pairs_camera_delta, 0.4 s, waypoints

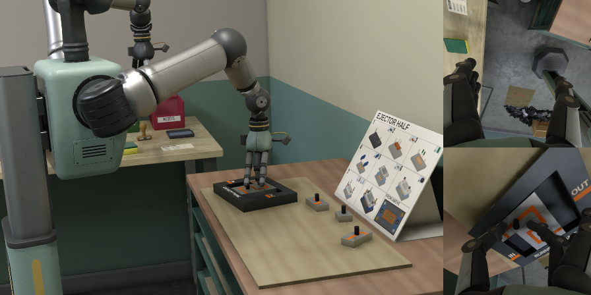R 119 90 1939, 5 98 20, -26 21 -94, 32, tips 0 -26 145, 23 100 131, 0 24 147, -23 98 134. L -266 -225 2264, 6 97 24, 38 20 -90, 126, tips 0 76 145, 23 -74 147, 0 -74 147, -23 -74 147. Base. Camera 616, -6 -97 -24

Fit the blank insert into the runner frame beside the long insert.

R: position x=+12 y=-21 z=-23 grip=-1 thumb thumb_x=+0 thumb_y=-1 thumb_z=+0 index index_x=+0 index_y=+2 index_z=-2 middle middle_x=+0 middle_y=+0 middle_z=+0 ring ring_x=+0 ring_y=+2 ring_z=-2 | L: position x=+0 y=+0 z=+0 rotation rx=+0.1 ry=+0.0 rz=+0.0 | base forward=+0 left=+0 turn_left=+0.0
